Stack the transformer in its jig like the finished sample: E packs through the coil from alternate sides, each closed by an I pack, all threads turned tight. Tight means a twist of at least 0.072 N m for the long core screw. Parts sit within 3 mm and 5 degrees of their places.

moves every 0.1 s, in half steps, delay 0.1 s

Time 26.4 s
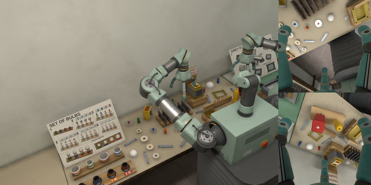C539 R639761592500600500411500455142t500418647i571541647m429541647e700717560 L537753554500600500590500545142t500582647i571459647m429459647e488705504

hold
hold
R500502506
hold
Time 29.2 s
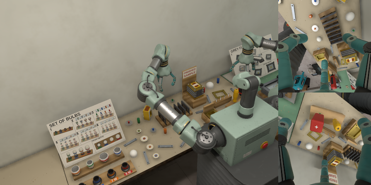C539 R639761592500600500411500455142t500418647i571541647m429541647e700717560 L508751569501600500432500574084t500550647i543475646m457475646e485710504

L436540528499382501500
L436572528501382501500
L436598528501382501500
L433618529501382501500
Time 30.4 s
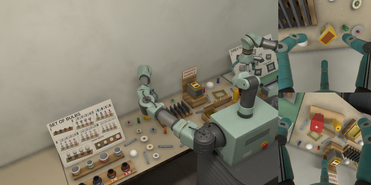C539 R639761592500600500411500455142t500418647i571541647m429541647e700717560 L480796584500600500445500417085t500550647i543475646m457475646e486745514

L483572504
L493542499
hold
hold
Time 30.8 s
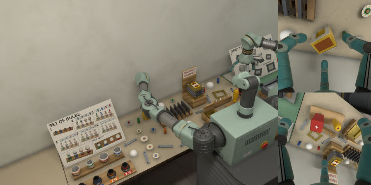C539 R639761592500600500411500455142t500418647i571541647m429541647e700717560 L477808585500600499461500408085t500550647i543475646m457475646e488750515

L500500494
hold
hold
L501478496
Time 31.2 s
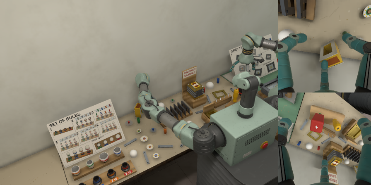C539 R639761592500600500411500455142t500418647i571541647m429541647e700717560 L477808585500600500461500408085t500550647i543475646m457475646e488751515

L501456496
L501424496
L500398494e509448508
L500380494
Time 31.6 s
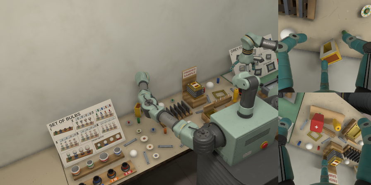C539 R639761592500600500411500455142t500418647i571541647m429541647e700717560 L477802585500600500461500408085t500550647i543475646m457475646e488746515

L501372496
L501370496
L501370496
L501372493
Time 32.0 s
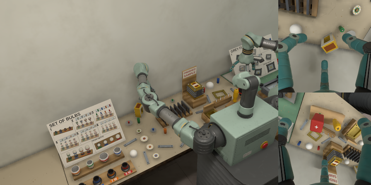C539 R639761592500600500411500455142t500418647i571541647m429541647e700717560 L477783585500600500461500408085t500550647i543475646m457475646e490734516

L503378494
L501400493
L503424494
L502454491
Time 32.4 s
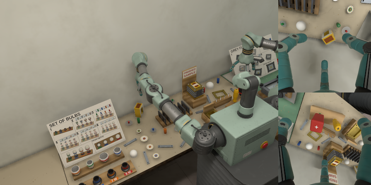C539 R639761592500600500411500455142t500418647i571541647m429541647e700717560 L477766585500600500461500408085t500550647i543475646m457475646e499722520

hold
hold
hold
hold
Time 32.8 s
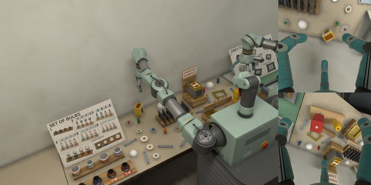C539 R639761592500600500411500455142t500418647i571541647m429541647e700717560 L477762585500600500461500408085t500550647i543475646m457475646e502720521

hold
hold
hold
B500503503
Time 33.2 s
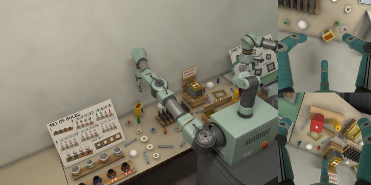C539 R639761592500600500411500455142t500418647i571541647m429541647e700717560 L477762585500600500461500408085t500550647i543475646m457475646e502720521

B502512510
B504526521
B505539532
B506551541
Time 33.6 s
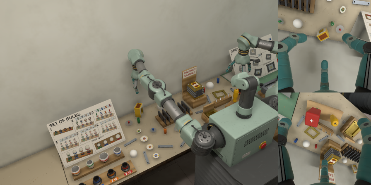C539 R625761592499600499413499451142t500418647i571541647m429541647e685717563 L464761576499600499466499406085t500550647i543475646m457475646e490721513

B506560548
L501498490 B507566553
B507567555
L512494492501500501500 B507565554
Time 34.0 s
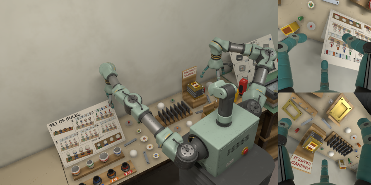C539 R574760582500600500422500437142t500418647i571541647m429541647e646717564 L417762541501600500482500402085t500550647i543475646m457475646e460720487

B506561550
L511498494 B505554544
B505543536
B504530526
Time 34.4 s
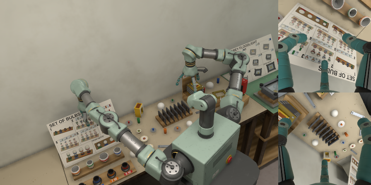C539 R544760571500600500429500429142t500418647i571541647m429541647e613717561 L392762513500600500493500400085t500550647i543475646m457475646e436720460

B502517514
hold
hold
hold
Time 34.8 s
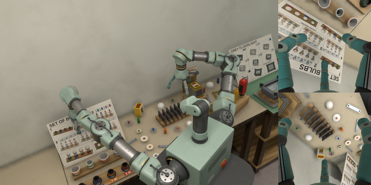C539 R538761569500600500431500428142t500418647i571541647m429541647e607717560 L388762508500600500495500400085t500550647i543475646m457475646e432720455

hold
hold
hold
hold
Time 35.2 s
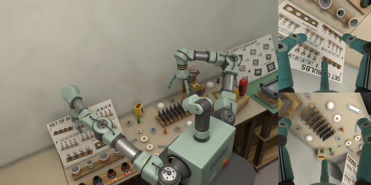C539 R538761569500600500431500428142t500418647i571541647m429541647e606717560 L387762508500600500495500400085t500550647i543475646m457475646e432721455

hold
hold
hold
hold
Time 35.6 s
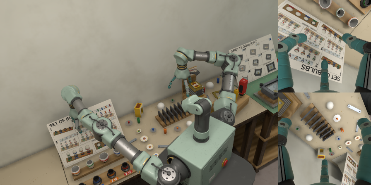C539 R538761570500600500431500428142t500418647i571541647m429541647e606717560 L388762508500600500495500400085t500550647i543475646m457475646e432721455

hold
hold
Re497490497
Re498478493
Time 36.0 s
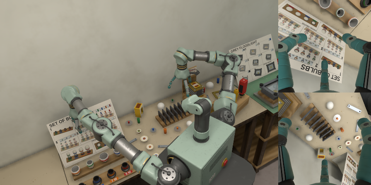C539 R538761570500600500431500428142t500418647i571541647m429541647e606717560 L388762508500600500495500400085t500550647i543475646m457475646e432721455

Re498470490
Re498464487
hold
hold
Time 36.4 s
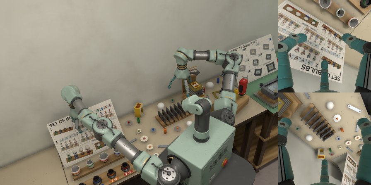C539 R538761570500600500431500428142t500418647i571541647m429541647e607712558 L388762508500600500495500400085t500550647i543475646m457475646e433721456

hold
hold
hold
R501484496t500502500i499499500m501499500e494486497
R497470497t500510500i492495500m508495500
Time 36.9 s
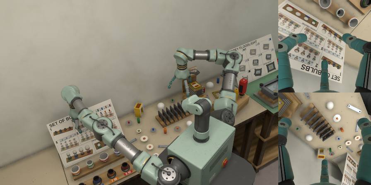C539 R538761570500600500431500428142t500419647i570541647m430541647e607712557 L388762508500600500495500400085t500550647i543475646m457475646e433721456

R482452502501498501500t500512500i490494500m510494500
R461444510503496500500t500510500i491495500m509495500
R423466522503492500500t500507499i491495499m509495499
R388502533504488501500t500506500i491495500m509495500
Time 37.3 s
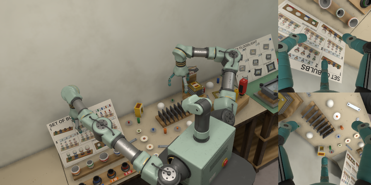C539 R534754571500600500432500427119t500432647i559534647m441534647e602706557 L388762508500600500495500400085t500550647i543475646m457475646e432721455

R359552542504484501500t500505500i490495500m509495500
R342590548506482503500t500506500i490494500m510494500
R337616551506482503500t500507500i491495500m510495500
R334626551507482504500t500508500i496498500m504498500
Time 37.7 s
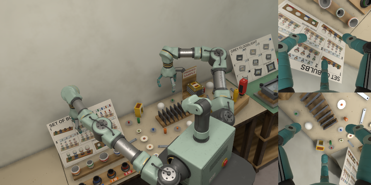C539 R512764579500600502439502421096t500440647i547527647m453527647e581707561 L388762508500600500495500400085t500550647i543475646m457475646e432721455

R334632551507482504500t500508500i497498500m503498500
R334632549507480504500t500505500i499500500m500499500
R335634550507480504500t500504500i488493499m513493499
R339632548507482504500t500499500i499499500m501499500
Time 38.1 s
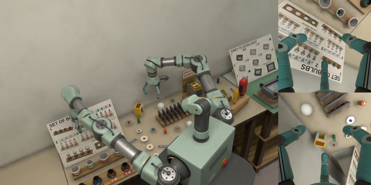C539 R487783587498600505447503416085t500447647i543525647m457524647e555718563 L388762508500600500495500400085t500550647i543475646m457475646e432720455

R362630542507484504500t500505499i495497499m506497499
R388620533507488504500t500502500i504502500m495503500
R427598520t500502500i503502500
R461570510
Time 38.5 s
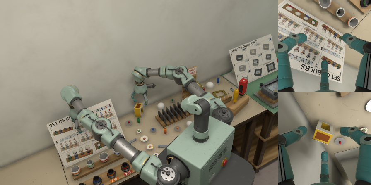C539 R467802593497600507453505412081t500450646i541524646m458524646e533733558 L387762508500600500495500400085t500550647i543475646m457475646e432720455

R486542503503498503500
hold
hold
R503500497
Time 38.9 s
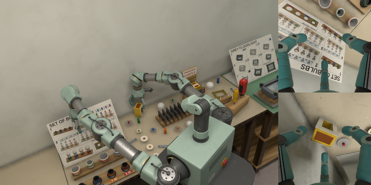C539 R465808594496600508454505412084t500450646i543525647m457525647e530737557 L387762508500600500495500400085t500550647i543475646m457475646e432720455

hold
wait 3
R506496497
R507496495
hold
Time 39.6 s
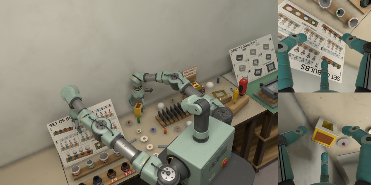C539 R465808594496600508454505412084t500450646i543525647m457525647e530737557 L387762508500600500495500400085t500550647i543475646m457475646e432720455

hold
hold
hold
R499502499
R493510502
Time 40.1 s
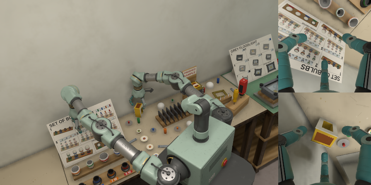C539 R465808594496600508453505412084t500450646i543525647m457525647e530737557 L387762508500600500495500400085t500550647i543475646m457475646e432720455

R489524503
R489536503
R492540500
R496536499
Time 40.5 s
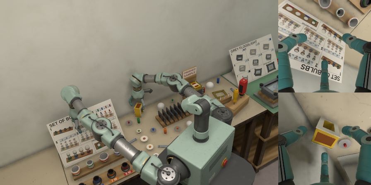C539 R464812595496600508453505412084t500450646i543525647m457525647e526741555 L387762508500600500495500400085t500550647i543475646m457475646e432720455

R500524497
R503512497500500500500
hold
hold
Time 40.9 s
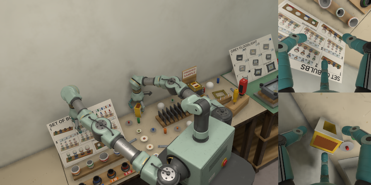C539 R463816595496600508454505412084t500450646i543525647m457525647e525744554 L387762508500600500495500400085t500550647i543475646m457475646e432720455

hold
hold
Rt500504500i496498500m504498500
Rt500505500i496497500
Rt500505500i496497500m504498500
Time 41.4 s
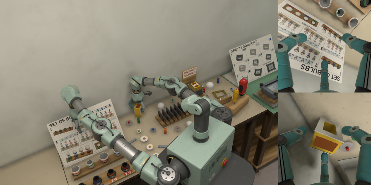C539 R463816596496600508454505412078t500453647i540524647m459524647e525744554 L387762508500600500495500400085t500550647i543475646m457475646e432720455

Rt500505500i496497500m504497500
Rt500505500i496498500m504497500
Rt500505500i496498500m504497500
Rt500505500i496498500m504498500
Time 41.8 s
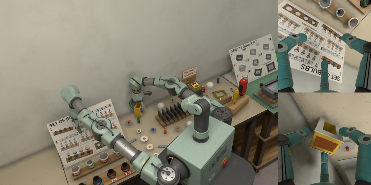C539 R463816596496600508454505412068t500459647i536521647m463521647e525744554 L387762508500600500495500400085t500550647i543475646m457475646e432720455

Rt500505500i496498500m504498500
Rt500505500i496498500m505498500
Rt500505500i496498500m504498500
Rt500505500i496497500m504498500
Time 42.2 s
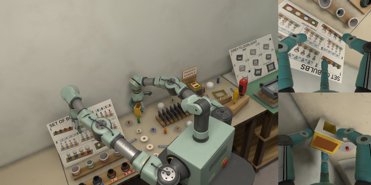C539 R463816596496600508454505412058t500464647i533519647m468519647e525744554 L387762508500600500495500400085t500550647i543475646m457475646e432720455

Rt500499500i499500500m504497500
Rt500499500m504497500
Ri501501500m504497500
Rt500508498i491495497m508496497
Rt500521493i475486490m523487489
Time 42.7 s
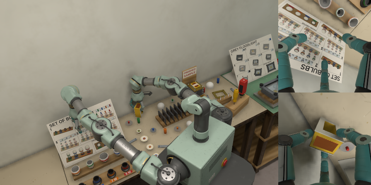C539 R463816596496600508454505412054t500465647i532518647m472516647e525744554 L387762508500600500495500400085t500550647i543475646m457475646e432720455

R505496494t500532486i462479479m536480478
Rt500533484i460479476m538478474
Rt500531485i462482477m539478474
Ri462483478
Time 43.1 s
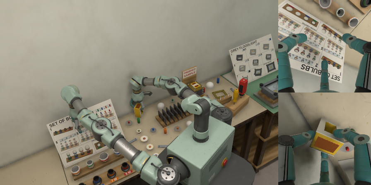C539 R463816596496600507454505412046t500470645i529513645m473516646e525744554 L387762508500600500495500400085t500550647i543475646m457475646e432720455

Rt500529486
Ri462484478
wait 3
Ri461485478m539477474
R503492494
hold
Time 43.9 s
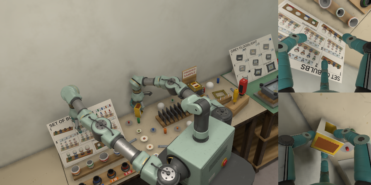C539 R463816595496600507454505412046t500470645i528514645m472515646e525744554 L387762508500600500495500400085t500550647i543475646m457475646e432720455

hold
R503480494
R507464493i461485477m540477473
R519434491501496501500
R540406485501494501500
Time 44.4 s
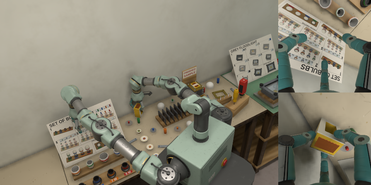C539 R463814595496600508454505412046t500471645i527516645m471515646e526742555 L387762508500600500495500400085t500550647i543475646m457475646e432720455

R571382478500486500500
R602376471500482500500
R629378466500476500500
R653384461499472499500e666412535
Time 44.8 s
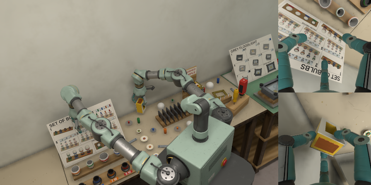C539 R473799593496600508460506409046t500471645i527516645m471515646e544727562 L387762508500600500495500400085t500550647i543475646m457475646e432720455

R667404457499468499500t500527487i462484478m541479472e675428525
R675428454499466499500e678450516
R676456452499464499500e679472506
R676474452499464499500
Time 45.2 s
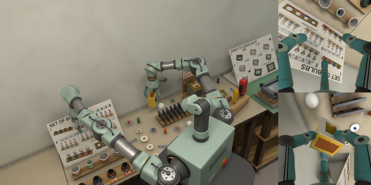C539 R497786587494600508475506403046t500471645i527516645m471515646e572718565 L388762508500600500495500400085t500550647i543475646m457475646e432720455

R676486452499464499500
R676492452497464500500
R676494452497464500500
R675494454499464499500t499526488m542480472
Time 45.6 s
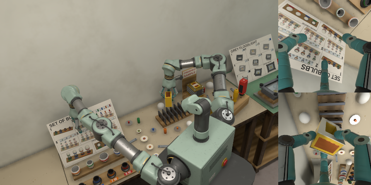C539 R523784581493600506493506400046t500471645i527516645m471515646e600720563 L388762508500600500495500400085t500550647i543475646m457475646e432720455

R675494454499464499500
R675494454499464499500
R675494454499464499500
R675496454499464499500
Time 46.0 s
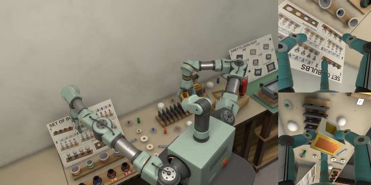C539 R550784575492600505511506401046t500471645i527516645m471515646e626733553 L388762508500600500495500400085t500550647i543475646m457475646e432721455

R672496454499466499500
R666496454497466497500
R650502458497470497500
R622512465498476496500t499525488i462485478e566558419
